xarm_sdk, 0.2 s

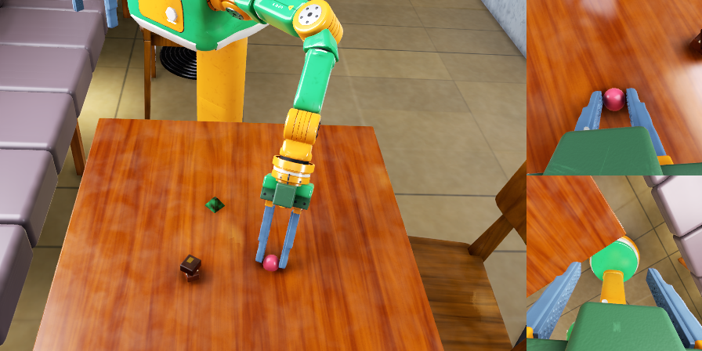R 328 32 1010, 0 0 -100, 0 -100 0, 80. L 419 521 767, 54 20 -82, 35 -94 0, 29. Camera 917 789 1488, -62 -38 -69, -58 81 8
right.set_servo_cartesian([328.1, 32.1, 1010.5, 179.9, 0.1, -0.1])
right.set_gripper_position(850)
left.set_servo_cartesian([419.1, 521.4, 766.7, 179.7, -34.9, 20.6])
left.set_gripper_position(308)

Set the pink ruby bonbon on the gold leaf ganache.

right.set_servo_cartesian([328.0, 32.1, 1010.5, 180.0, 0.0, -0.1])
left.set_servo_cartesian([419.9, 521.0, 767.6, 179.7, -34.8, 20.6])
left.set_gripper_position(276)
